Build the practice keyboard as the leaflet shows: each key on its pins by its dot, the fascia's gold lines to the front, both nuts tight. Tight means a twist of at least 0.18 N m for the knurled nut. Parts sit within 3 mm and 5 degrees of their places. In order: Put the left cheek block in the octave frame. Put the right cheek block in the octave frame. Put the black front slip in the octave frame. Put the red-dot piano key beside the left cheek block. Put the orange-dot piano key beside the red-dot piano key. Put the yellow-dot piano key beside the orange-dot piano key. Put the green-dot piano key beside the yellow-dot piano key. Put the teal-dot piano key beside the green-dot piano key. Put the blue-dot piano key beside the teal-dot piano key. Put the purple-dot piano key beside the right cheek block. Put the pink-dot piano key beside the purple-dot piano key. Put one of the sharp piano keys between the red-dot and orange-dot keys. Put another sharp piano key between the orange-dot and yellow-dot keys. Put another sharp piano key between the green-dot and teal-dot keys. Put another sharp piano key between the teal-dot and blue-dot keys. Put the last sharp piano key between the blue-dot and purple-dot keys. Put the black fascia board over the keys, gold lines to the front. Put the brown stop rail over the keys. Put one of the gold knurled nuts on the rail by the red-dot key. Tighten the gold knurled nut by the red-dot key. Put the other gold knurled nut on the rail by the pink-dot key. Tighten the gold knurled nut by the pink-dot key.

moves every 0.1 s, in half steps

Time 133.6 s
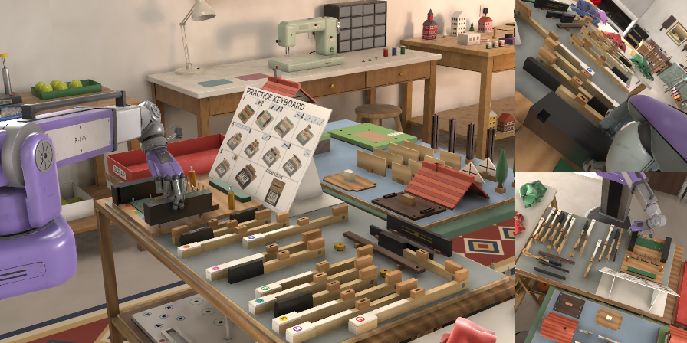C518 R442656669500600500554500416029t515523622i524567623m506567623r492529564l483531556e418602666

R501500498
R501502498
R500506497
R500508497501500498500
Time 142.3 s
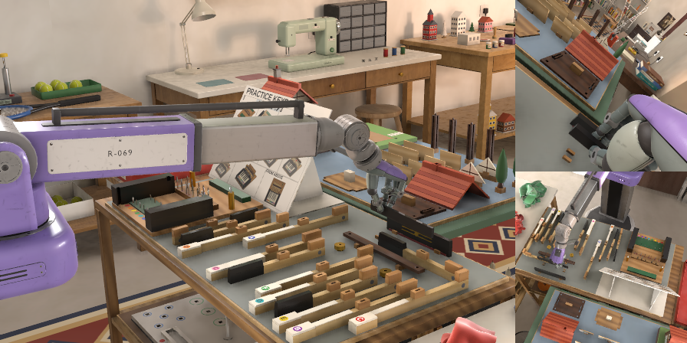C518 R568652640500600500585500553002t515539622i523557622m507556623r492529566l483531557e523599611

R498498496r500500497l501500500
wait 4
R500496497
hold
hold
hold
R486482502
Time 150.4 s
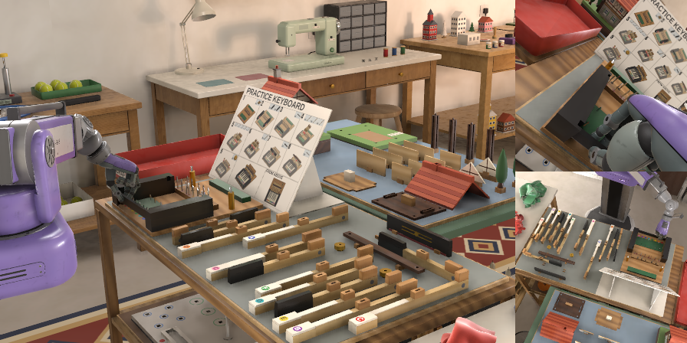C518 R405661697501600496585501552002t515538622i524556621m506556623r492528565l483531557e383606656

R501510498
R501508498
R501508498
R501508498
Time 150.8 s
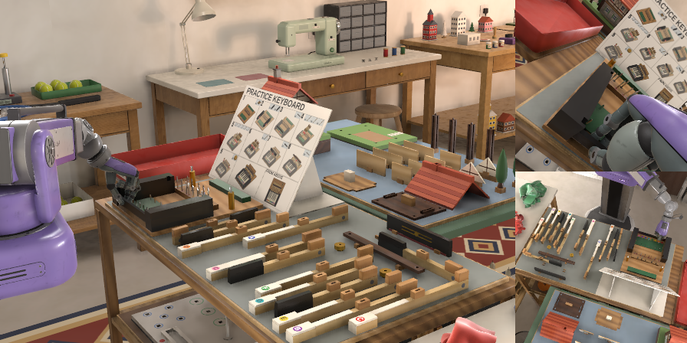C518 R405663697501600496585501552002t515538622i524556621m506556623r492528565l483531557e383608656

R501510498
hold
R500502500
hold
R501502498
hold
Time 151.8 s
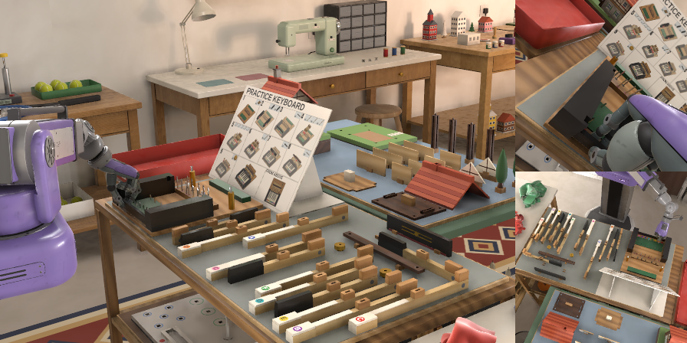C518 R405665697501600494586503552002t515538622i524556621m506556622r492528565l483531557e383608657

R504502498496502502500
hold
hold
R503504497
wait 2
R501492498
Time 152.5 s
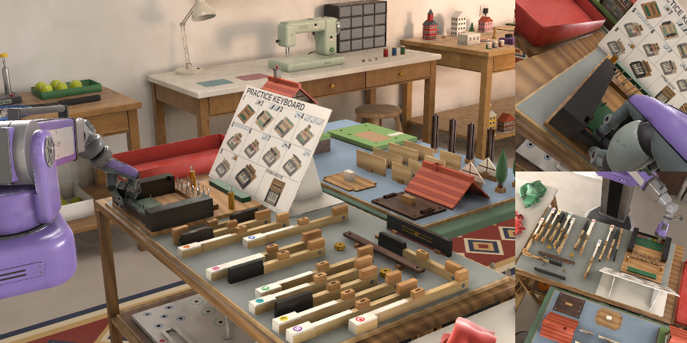C518 R405665697500600493586504551002t515538622i524555621m506556622r492528565l483531557e384608658

R501478498
R501468498
R503466497
R501466498
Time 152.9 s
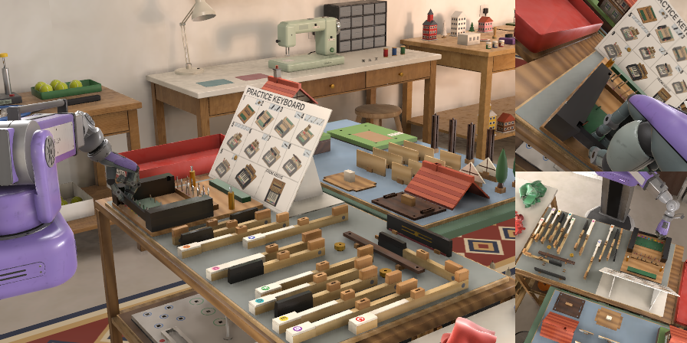C518 R405659697500600493586504551002t515538622i524556621m506556623r492528565l483531557e384604658

R501464498
R501466498
R501470498
R501480498
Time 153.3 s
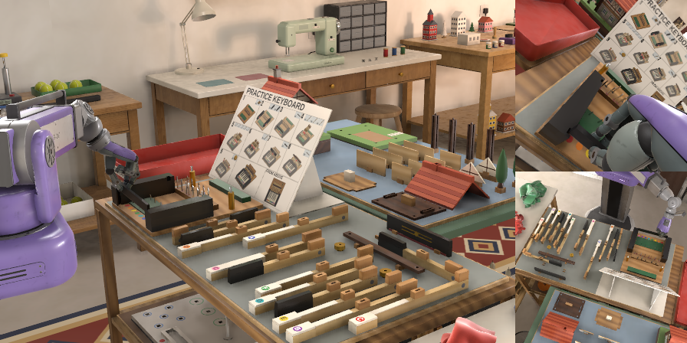C518 R405653697500600493586504551002t515538622i524556621m506556623r492528565l483531557e384598658

hold
hold
hold
R500498500497500497500
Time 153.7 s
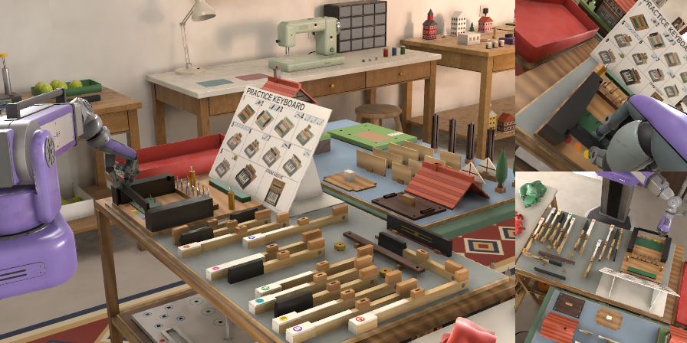C518 R405652697500600492586504551002t515538622i524556621m506556623r492528565l483531557e384597658

R500496500494500498500
R500496500493500497500
R500496500493498497500
hold
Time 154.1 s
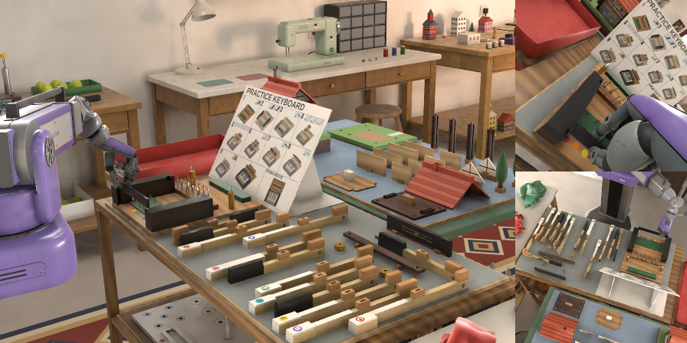C518 R405651697502599487586505552002t515538622i524556621m506556623r492528565l483531557e383597660

hold
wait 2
R500502497
R500504497
R501506498
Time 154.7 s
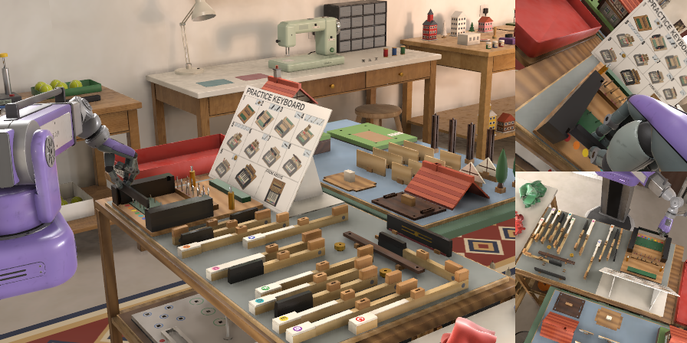C518 R405652697502599487586505552002t515538622i524556621m506556623r492528565l483531557e383597660

R500508500t502513495m499494498
R500508500
R501508498
R501508498
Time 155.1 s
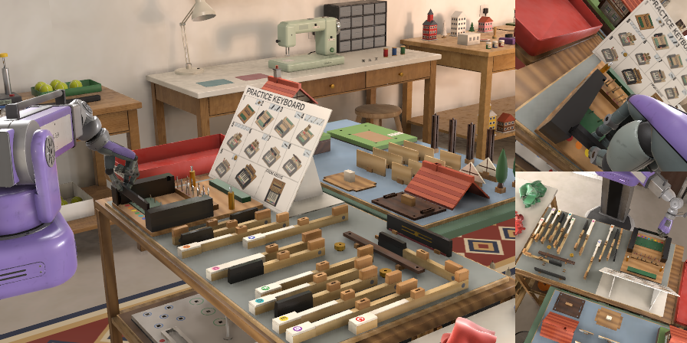C518 R405654697502599487586505552002t515538622i524556621m505556623r492528565l483531557e383599661

R501506498
R501502498501500498500
R501500498
hold
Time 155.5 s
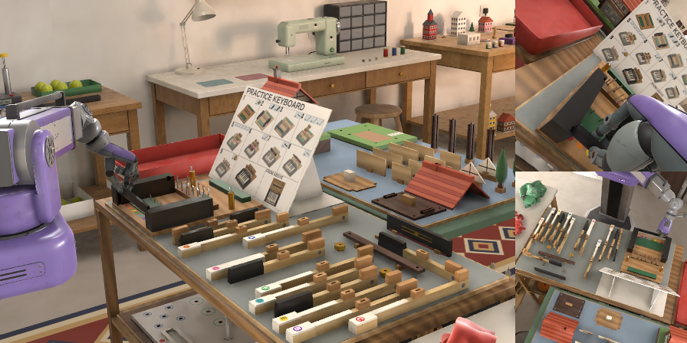C518 R405655697503599488586504552002t515538622i524556621m505556623r492528565l483531557e382600661

hold
hold
R501500498498500499500
R501502498497500497500
R500506500
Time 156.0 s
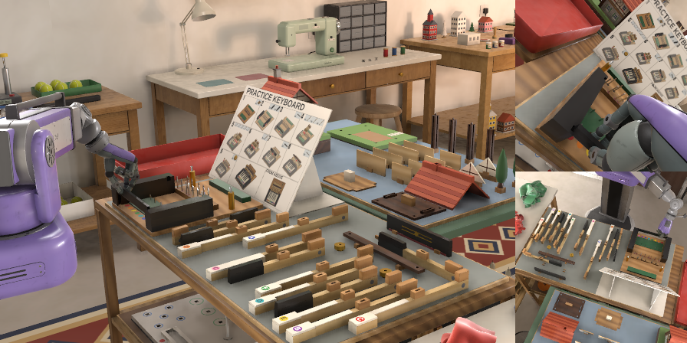C518 R405655697504599486586504552002t515538622i524556621m505556623r492528565l483531557e382600661

R500508500
R501510498
R501510498
R501510498
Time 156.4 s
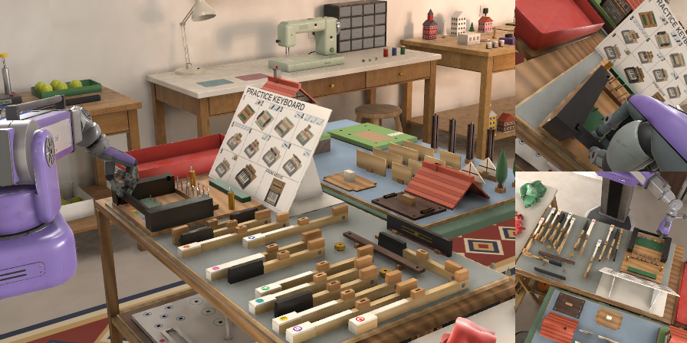C518 R405658697504599486586504552002t515538622i524556621m505556623r492528565l483531557e382602661

R501508498
R501508498
R501510498
R501510498
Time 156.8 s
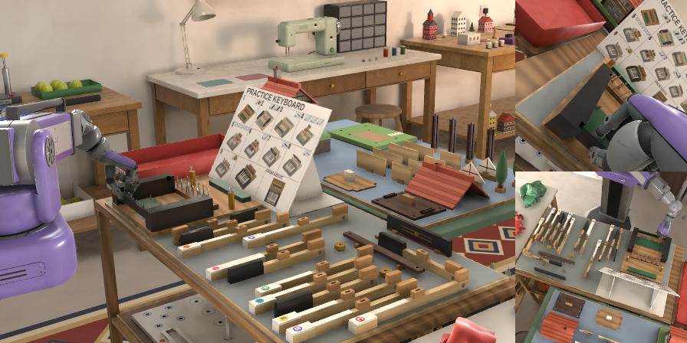C518 R405660697504599486586504552002t515538622i524556621m505556623r492528565l483531557e382604661

R501508498
R501508498
R501508498
R501508498
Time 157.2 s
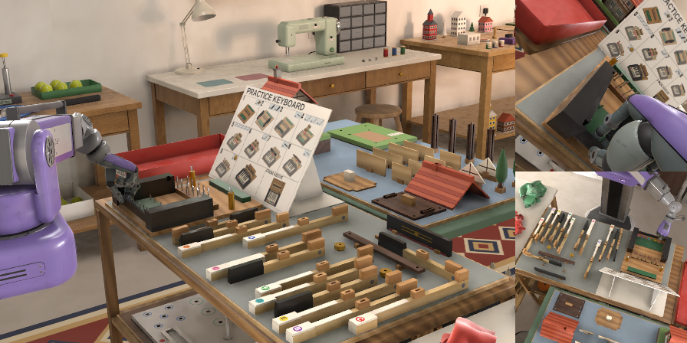C518 R405662697504599486586504552002t515538622i524556621m505556623r492528565l483531557e382606661

R501508498
R501510498
R501510498
R501508498
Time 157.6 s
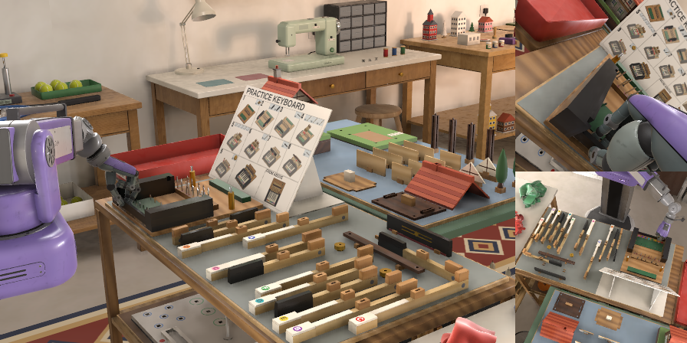C518 R405665697504599486586504552002t515538622i524556621m505556623r492528565l483531557e382608661

R501506498
hold
hold
R501498498
hold
R501500498
hold
R501498498
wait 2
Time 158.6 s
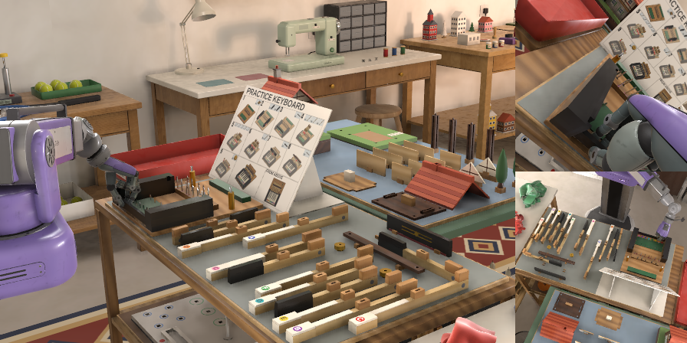C518 R405665697504599486586504552004t515537622i524556622m505556623r492528565l483531557e382608661

hold
Rm500494497
Rt501506498i499498500m500497499r500500499l500500501
Rt500499500i500501500m500501500r500500501l501500500
Rr499500500l501500500
Ri500501500m500501500r500500499l501500500
Rt500499500i500501500m500501500r500500499l499500500
Ri500502501m500502500l499500500
Rt500495500i500505501m500505500r500500501l500500502
Rt500494499i500507501m500506499r500500503l501499505
Rt500496500r499502509l500501507
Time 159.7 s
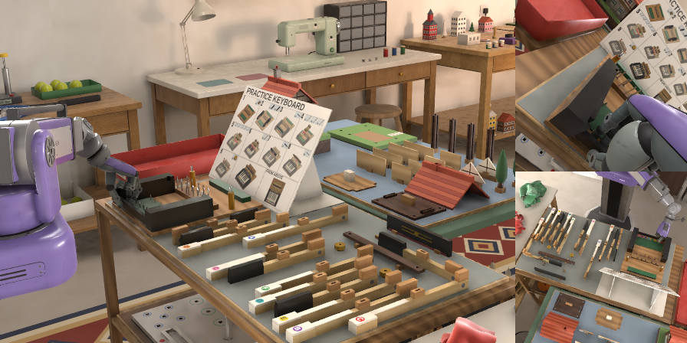C518 R405665697504599486586504552014t515533622i524561623m505562623r492528566l483530558e382608661

Rm501502500l499502510
Rr499501505l499502508
Rr500501503
R501490498r500501503
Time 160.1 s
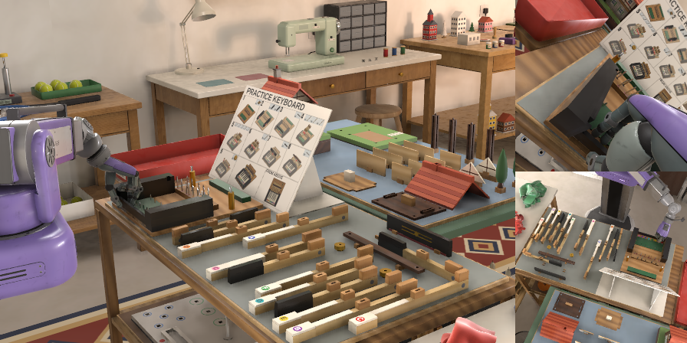C518 R405665697504599486586504552018t515531622i524564623m506564623r492530575l482532567e382608661

R501478498r500501503l500501502
R501458498l500501502
R501438498l500500503
R500426500
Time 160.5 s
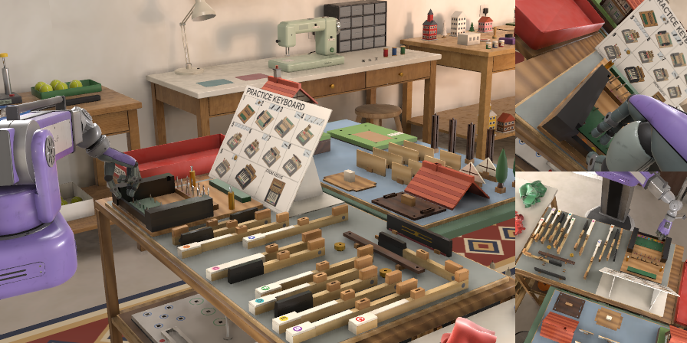C518 R405656697504599486586504552018t515531622i524564623m506564623r492531578l482532569e382601661

R500424500l500500501
R500434497
R500450497
R501470498
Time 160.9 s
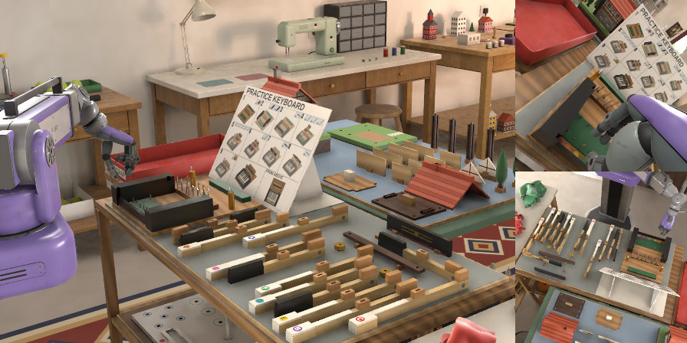C518 R405642697504599486586504552018t515531622i524564623m506564623r492531578l482532570e382590661

R501486498
hold
hold
R501500498
Rt500499500i500502500m500500499
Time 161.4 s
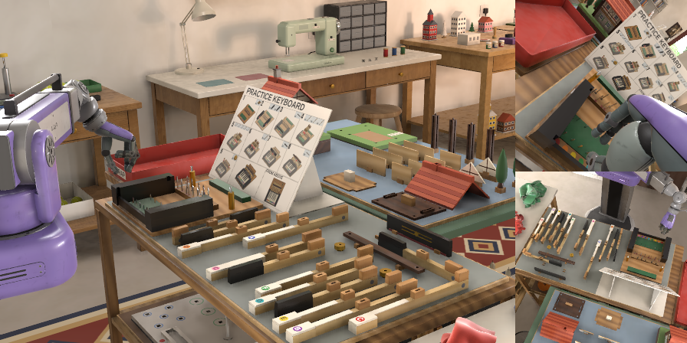C518 R405641697504599486586504552018t515531622i524564623m506564623r492531578l482532570e382589661

Rt500489502i499513501m499493495
Rt500475502i498527499m499483487
Rt500465500i495533496m499476472
Rt500470498i495527495m500483472
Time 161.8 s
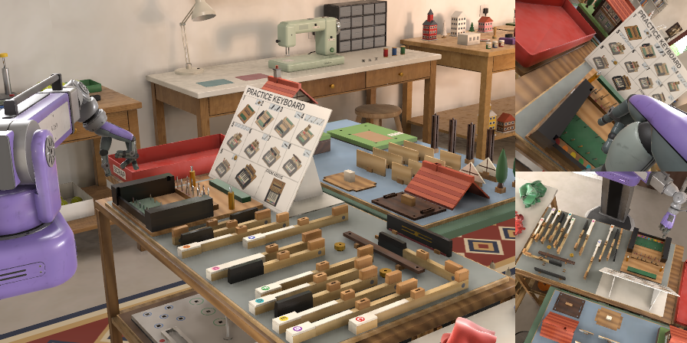C518 R405641697504599486586504552050t515503624i521594622m505543603r492531578l482532570e382589661

Rt500481497i494515496m501490478
Rm501496490
Rm501497495
Rt501500500i499500500
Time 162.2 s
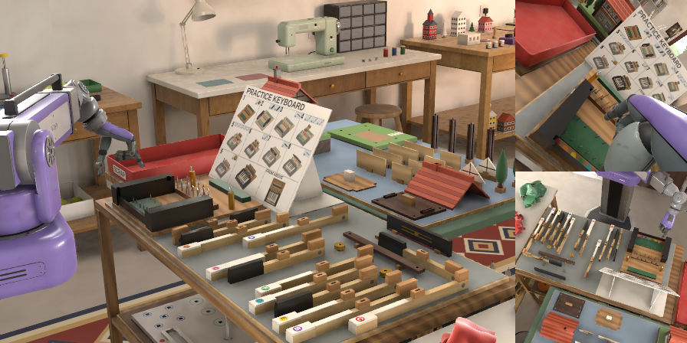C518 R405641697504599486586504552064t515491622i516604619m506536588r492531578l482532570e382589661

R513498493t500504500i499497501
R533498485t500508500i499493502
R560500474503500500500t500510500i500491503
R587500462t500511500i500490503
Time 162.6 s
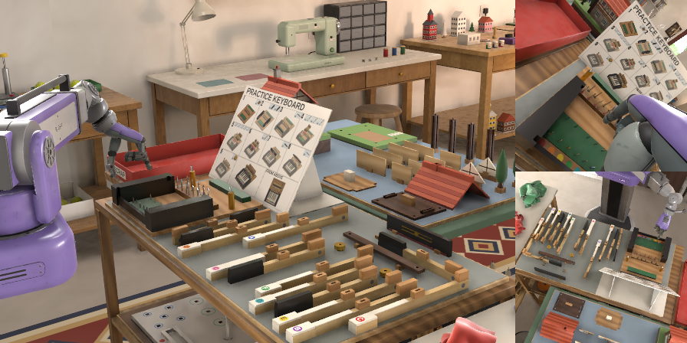C518 R414641693504599487586503552052t515499622i515596621m507536587r492531578l482532570e387589658

R606500454t500511500i500490502
R615500449503498500500t500511500i500490502
R618500446t500510500i500490501
R619500444503500500500t500507500i500490501
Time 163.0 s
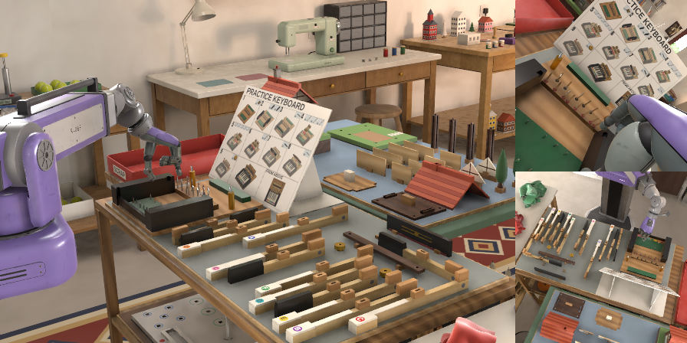C518 R439642683504599488585503553033t515512622i516583623m507536587r492531578l482532570e407589647

R619500444t500505500
R618498443503500500500t500504500i500495500
R617498440503500500500t500505500i500499500
R617500437t500505500i500497500
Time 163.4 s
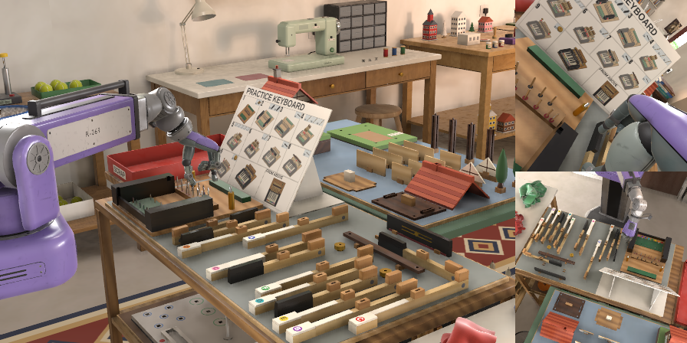C518 R464642671502599490585503553024t515518622i516578623m507536587r492531578l482532570e428589636

R615500436501500498500t500501500i499500500
R615500433503500500500
R612500431t500501500
R612500428t500499500i500501500
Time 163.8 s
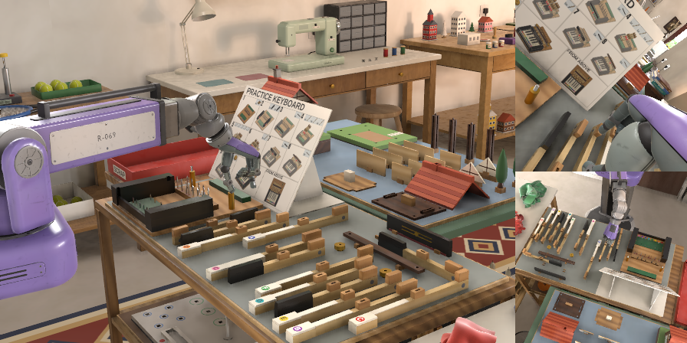C518 R485642659502600491585503553023t515519622i515577623m507536587r492531578l482532570e447590625

R610500427504500498500t500504499i500502500m500500499r500500499
R608500423t500501500i500505500m499500500
R605500420t500502500i500501500
R602500418501502498500i500497500
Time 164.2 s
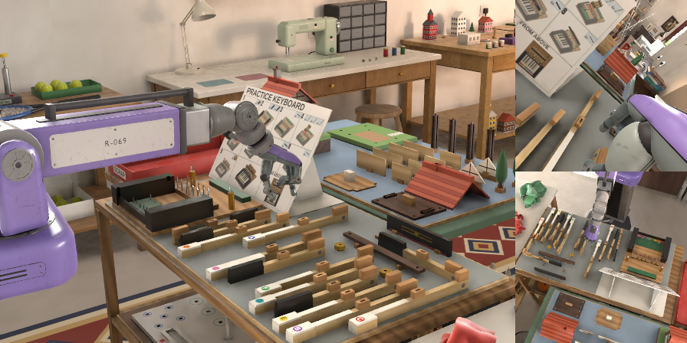C518 R512643641502600494585502553022t515521622i515580623m506536587r492531578l482532570e467590612

R597500414503500500500i500503500
R594500411503500500500t500506499i500499500m501500499r500500499l501500499
R592500407t499500500i500504500m501500500r499500500l500500501
R587500401502500501500t500499500i500498500
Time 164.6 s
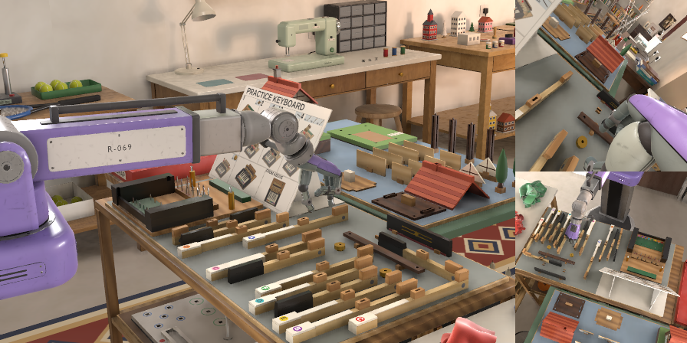C518 R532643622501600495585502553020t515523622i515581623m507536586r491531578l482532570e485591597

R581500396i500495500l500500501
R575500394501500498500t500501500i500501500
R570500390501502498500t500507499i500497500m500499498r501499498l501500499
R567500387503502500500t500499500i500502500m499500500r501500500l501500500
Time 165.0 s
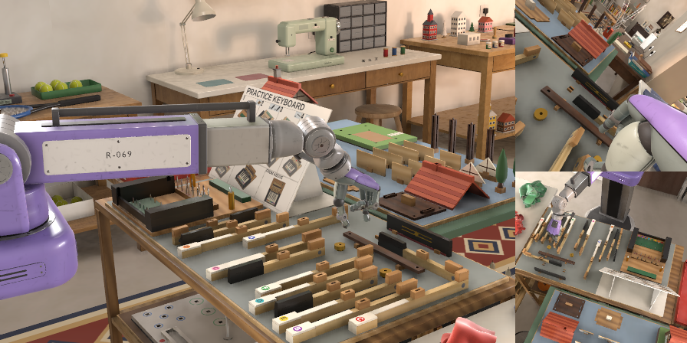C518 R548643598500600497585501553017t515525622i515578623m507536586r491531578l482532570e500591578

R566500389503500500500
R566500389i500501500m500501501
R563504389500500500500t500498500i500499499
R561508392502500501500i500495500
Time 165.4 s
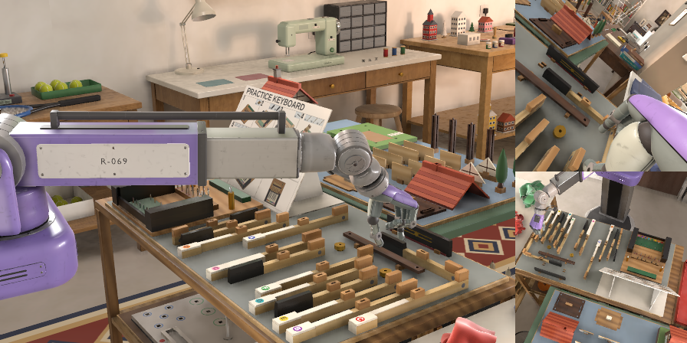C518 R562644575500600499584501554021t515521622i515578623m506537587r492531578l482532570e514592558

R555518406t500505499i500501500m500500499r500500499
R547530419t501510498i501494500m500498496r500499496l501500497
R532542444t500499500i500497500m499500500r499500500l500500501
R515546471t500496501m500500501
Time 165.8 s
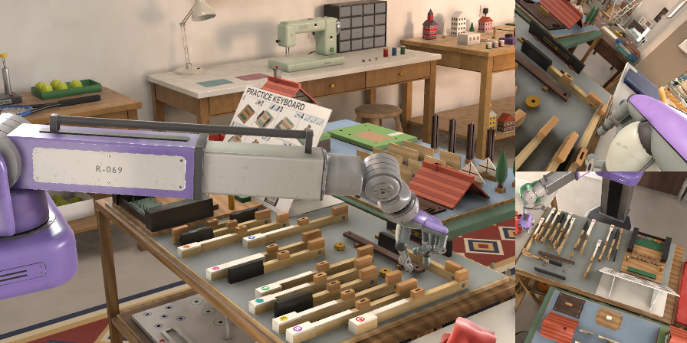C518 R571650561499600500584501554012t515527621i516574623m506536584r492531577l482532569e525598543

R503534493501500498500i499500500
R498512499
hold
hold
hold
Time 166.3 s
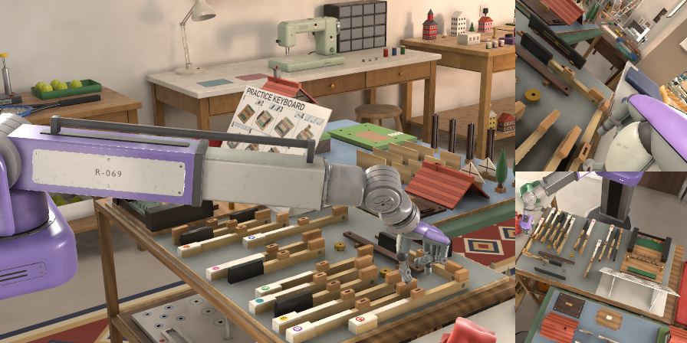C518 R572655560500600500584500554019t515521622i515574623m506536586r491531579l481532571e525602542

hold
hold
R497498500
hold
R497498500
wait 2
R497516500
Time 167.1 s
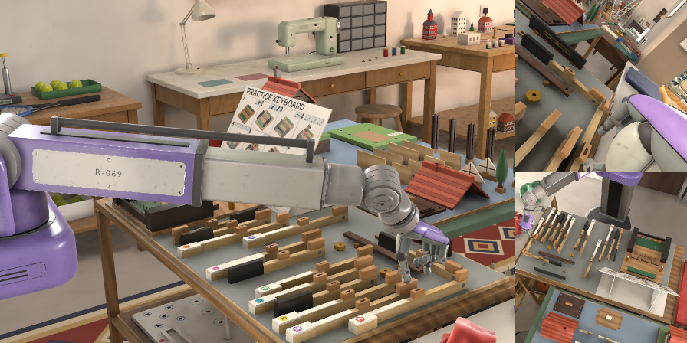C518 R571655560500600500584500554019t515521622i515574623m506536586r491531579l481532571e525602542

R499534502
R500540500
R500536500
R498522499
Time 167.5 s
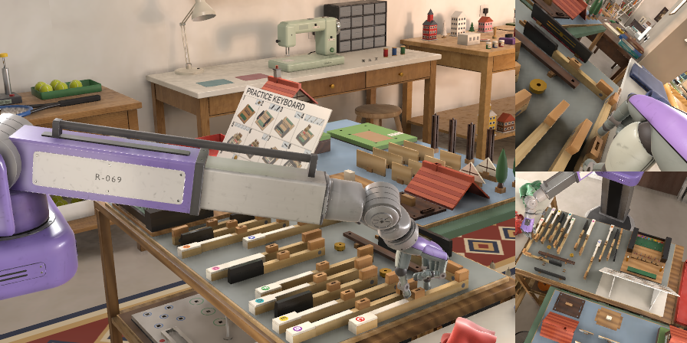C518 R571664560500600500584500554019t515521622i515574623m506536586r491531579l481532571e525609542

hold
hold
Rt500504500i500493500
Rt499506500i500492499
Rt500506500i501492499
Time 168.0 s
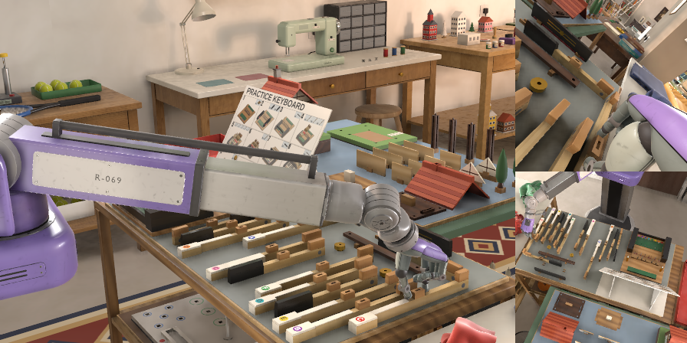C518 R571664560500600500584500554012t515525622i515567623m506536586r491531579l481532571e525609542

Rt500505500i501495500
Rt500504500i500499500
Rt500502499i500502500
Rt500506498i500497499m500499498r501499497l501500498
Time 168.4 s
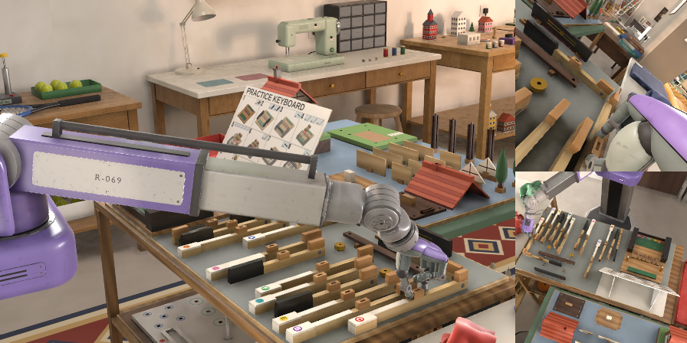C518 R571664560500600500584500554009t515528622i515567623m506536586r491531579l481532571e525609542

Rt501510497i501491498m500498496r501499496l502499496
Ri501490498m500498496
Rt501510497i501489498m500498496r500499496l502500496
R498490499m500498496r500499496l502500496
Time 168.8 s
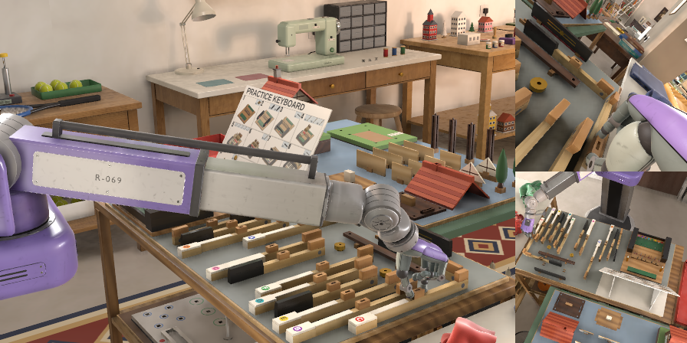C518 R571664560500600500584500554006t515529621i515565623m507534582r492530574l483531566e525609542

R498474499m500499496r500499496
R498456499t501510497i502490498m500499496r500499496l501499496
R499442502m500499496r500499496l500499496
R499440502i502489498m500499496r500499496
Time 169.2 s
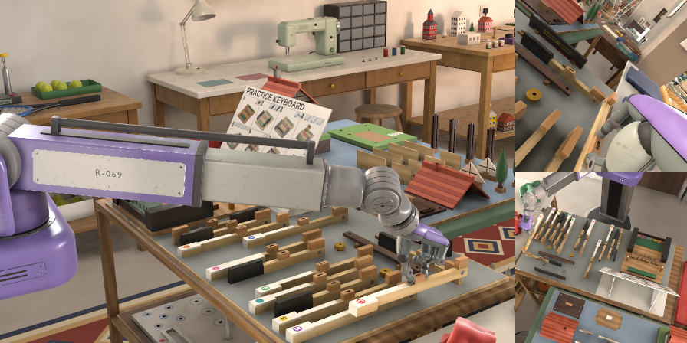C518 R571656560500600500584500554005t515529621i516565623m507533578r492529571l484530561e525602542

R498448499m500499496r500499496l500500497
R498466499m500499496r500499496
R498484499
Rm500500497r500500497l500501499
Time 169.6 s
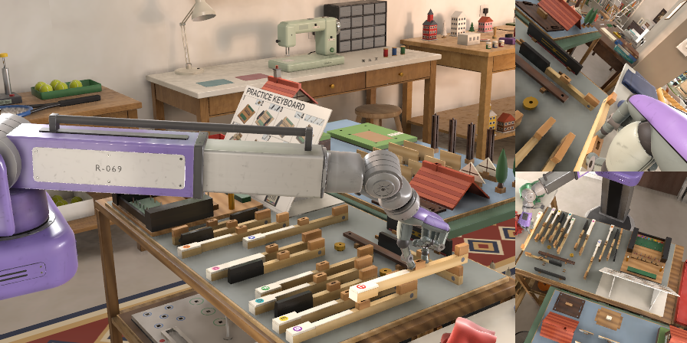C518 R571648560500600500584500554004t515529621i516565623m507532573r492528567l483530558e525596542

hold
hold
R495478503m500501498r500501498
R488456511
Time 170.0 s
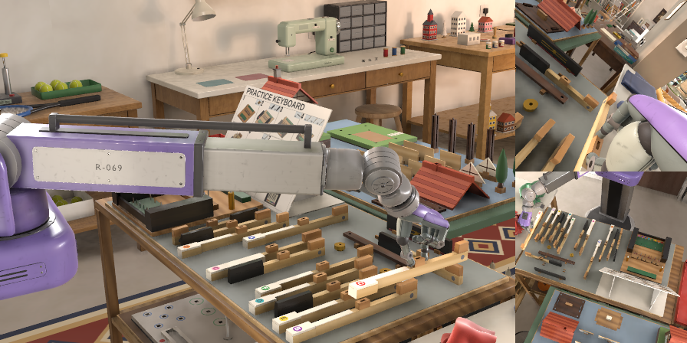C518 R571646561500600500584500553005t515529621i516565623m507532570r492528565l483531557e525595542

R470442535
R450444560
R432458581
R421478595
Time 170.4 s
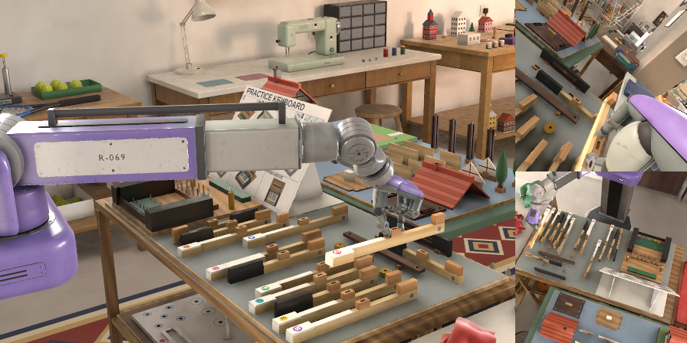C518 R560636575500600500585500553005t515529621i516565623m507533570r492529565l483531557e515586552

R417490600
R417496600500500500500
R418498599
R417498600
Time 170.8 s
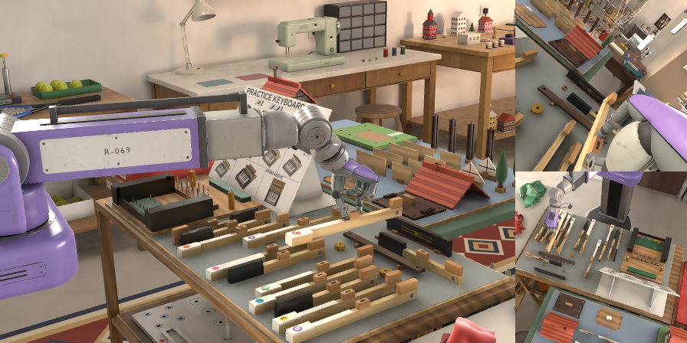C518 R542635596501600499585500553005t515529621i516565623m507533570r492529565l483531557e498585570

R417498600503500500500
R417498600
R417498600
R420498600500500500500
